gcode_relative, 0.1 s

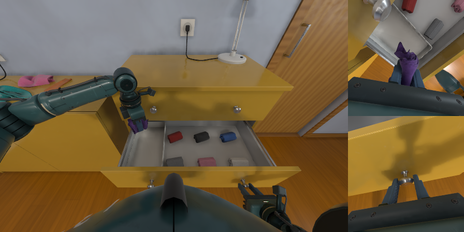R 265 -304 74, 77 -1 -63, 0 -100 1, 34. L 442 146 260, 0 0 -100, -86 -51 0, 17. Base. Head 0 43. Camera 113 0 628, 73 0 -68, 0 -100 0

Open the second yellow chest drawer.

T1 G91 G1 X-2.9 Y0.0 Z0.0 A0.0 B0.0 C0.0 S0.2
T2 G91 G1 X0.0 Y0.0 Z0.0 A0.0 B0.0 C0.0 S14.7
